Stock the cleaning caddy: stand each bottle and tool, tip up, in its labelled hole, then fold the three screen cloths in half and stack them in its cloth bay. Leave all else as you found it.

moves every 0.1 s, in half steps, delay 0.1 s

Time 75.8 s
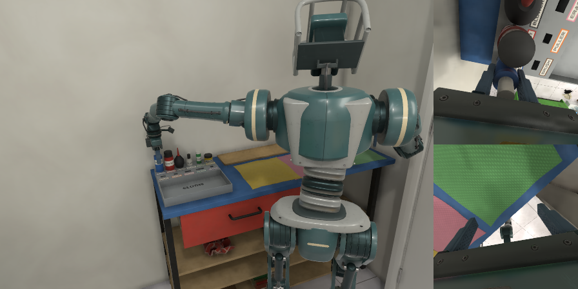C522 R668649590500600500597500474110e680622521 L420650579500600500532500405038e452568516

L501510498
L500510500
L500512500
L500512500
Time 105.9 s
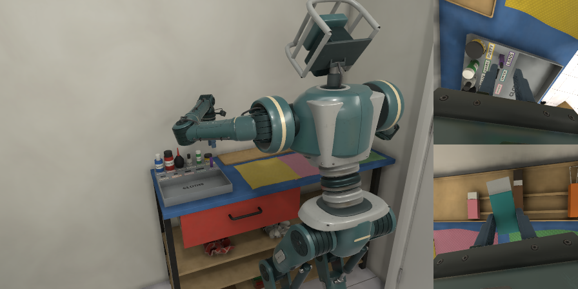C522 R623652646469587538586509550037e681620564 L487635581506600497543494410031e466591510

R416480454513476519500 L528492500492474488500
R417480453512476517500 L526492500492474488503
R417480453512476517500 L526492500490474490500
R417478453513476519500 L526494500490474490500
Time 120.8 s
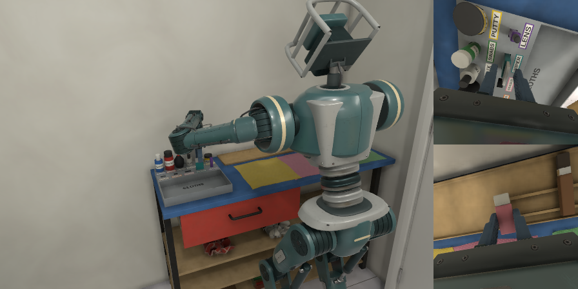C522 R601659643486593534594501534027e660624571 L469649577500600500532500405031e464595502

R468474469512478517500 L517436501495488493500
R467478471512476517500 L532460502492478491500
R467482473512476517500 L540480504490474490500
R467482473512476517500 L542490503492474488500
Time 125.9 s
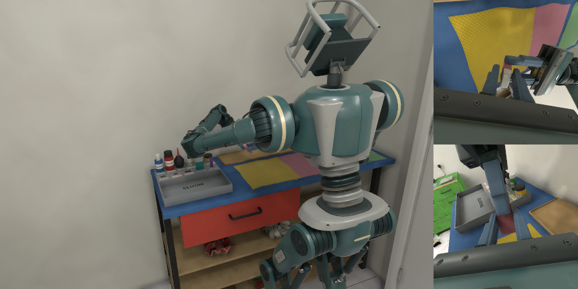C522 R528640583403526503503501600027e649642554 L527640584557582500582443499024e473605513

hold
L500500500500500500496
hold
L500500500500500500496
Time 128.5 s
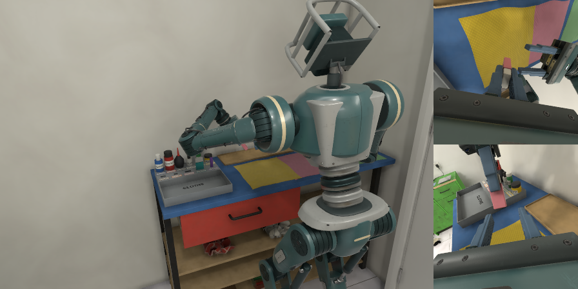C522 R539638585404528505506502600046e657641553 L521634582555584498583445493014e471602513

R575502556487522484500 L461494481507524511500
R574504558487522484500e538486500 L463496482507526511500
R574506558488522483500e534486502 L463496482507526511500
R574506558488522483500 L463496482507524511500
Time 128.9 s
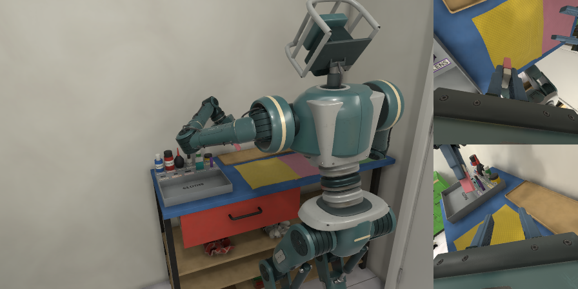C522 R555639597410540517522509597046e668638553 L513632578547588494585453475014e469599511

R576504559488524483500 L463496482508524512500
R576504559488524483500 L463496482508524512500
R575504556487524484500 L463496482507526511500
R575506556485524483500 L463496482507526511500
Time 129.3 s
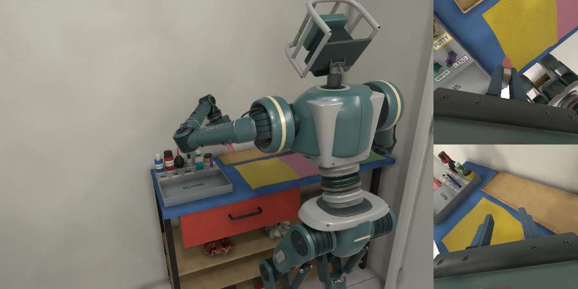C522 R571640609419552527540513591046e675633554 L505631575538592491582462458014e467597509

R578508556487522481500 L463496482507524511500
R581508556488522483497 L463496482507524511500
R581512553489522486500 L463496482508524509500e488484483
R582516551489522486500 L461496484510524510500e486482479
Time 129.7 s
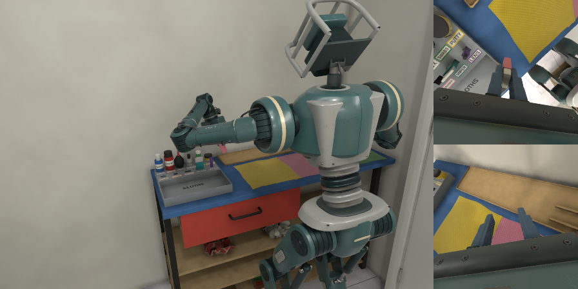C522 R588642621432565534556516581043e681628557 L497631571529595490575470441014e465595506

R582518549490520484500 L461496484508524512500
R583518547490520484500 L464496484507524511500
R584518548489520486500 L464494484507524511500
R586520547489520486496 L461494484507526511500
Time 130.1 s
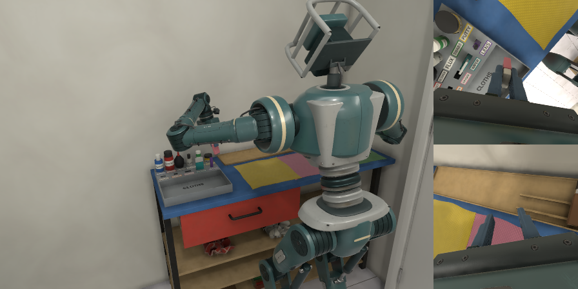C522 R605646632445574538569515571043e686623557 L489630567520598491565480427014e462592501

R583518547490520484500 L457496486507524511500
R583518547490520484500 L456498487507524511500
R583518547490520484500 L449498489510524510500
R584518546489520486500 L443500494510524510500
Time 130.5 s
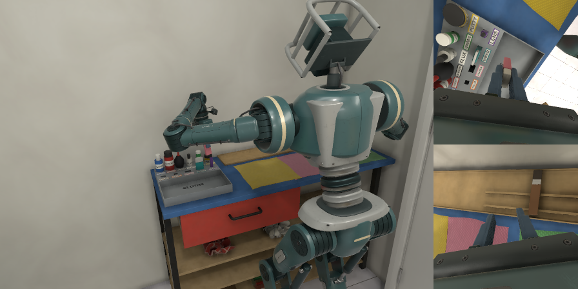C522 R623650642459583538580512559039e688618559 L480629564511599493552489415014e461590496

R584518546489522486500 L429506501507522511500
R584518546490522484496 L420512510505522509500
R584516546490520484500 L422520516506520508500
R584518546490520484500 L431534521506516508500
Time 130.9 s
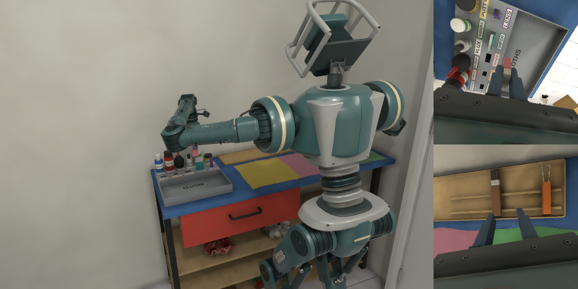C522 R641653652475590537589507545035e687615563 L464630565503600498538497407014e459589493

R577530545490518487500 L453552526503510505500
R564542542492516488500 L473566530
R537552533496510492500 L488566524
R511554522498504496500 L496558515
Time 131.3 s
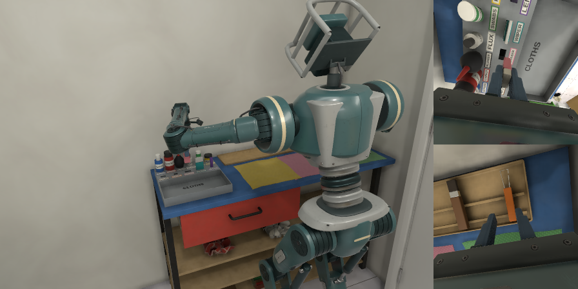C522 R656660661487594532594501533035e681612569 L455642570500600499532499405014e461592495

R499544514 L499542507
R497530510 L500528503
R497516503 L500512500
L501504498
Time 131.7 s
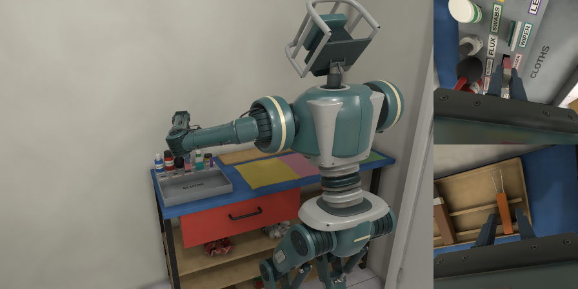C522 R656669664488594532595501532035e675614572 L455650572500600500532500405014e462596497

hold
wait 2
L499500502
L499504502
L499508502
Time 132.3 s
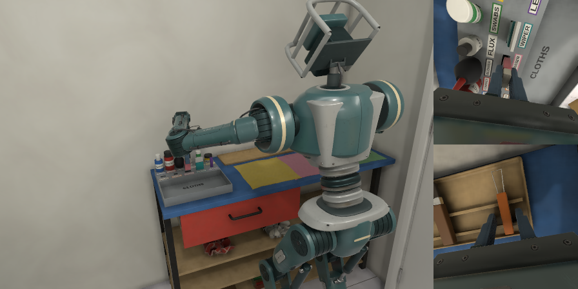C522 R656669664488594532595501532035e675614572 L455650572500600500532500405014e462596497

L500510500
L500512500
L500512500
L500512500
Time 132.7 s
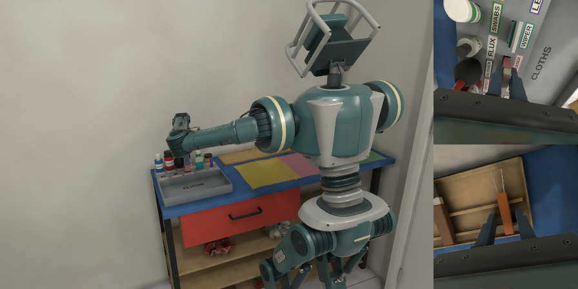C522 R656669664488594532595501532035e675614572 L455652572500600500532500405014e462597497

L500512500
L500512500e499494502
L502510501e500498503
L500510500e500502500
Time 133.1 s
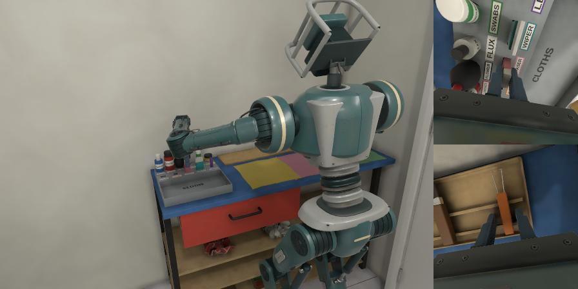C522 R656669664488594532595501532035e675614572 L455655572500600500532500405014e462597497

L500512500
L500512500
L500512500
L500512500
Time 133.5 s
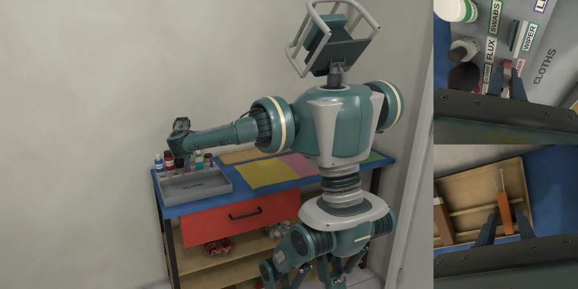C522 R656669664488594532595501532035e675614572 L455657572500600500532500405014e463597498

L500510500
L500510500
L500508500
L500506500
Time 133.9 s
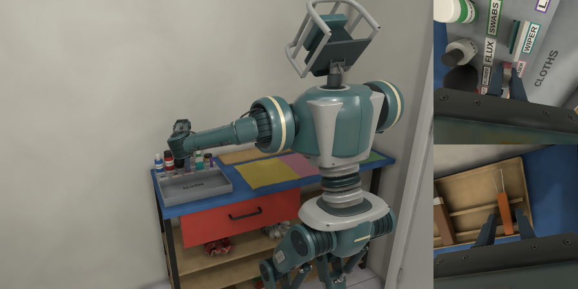C522 R656669664488594532595501532035e675614572 L455660572500600500532500405014e463598498

hold
hold
R500500500500500500496 L500500500500500500517
hold
